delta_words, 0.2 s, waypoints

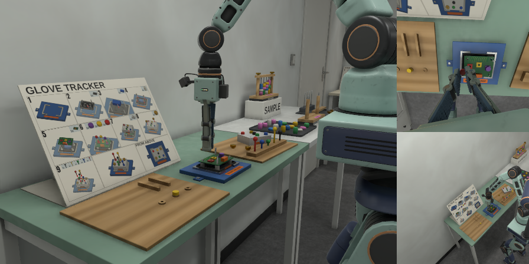R 29 231 908, -1 100 0, 28 0 96, 14. Base. Camera 1147, 0 22 98, 100 -1 0

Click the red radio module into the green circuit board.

R right 9 down 13 away 18 tipaway 0 close 7 B500500500
